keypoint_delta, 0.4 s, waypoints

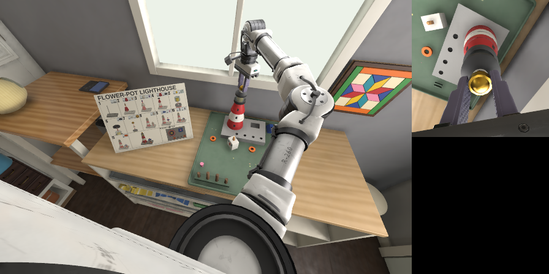R 170 413 631, 1 100 0, -43 0 90, 26. Base. Camera 697, 0 78 63, 100 0 0

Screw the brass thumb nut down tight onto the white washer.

R499500500473499524529499477 B500500500
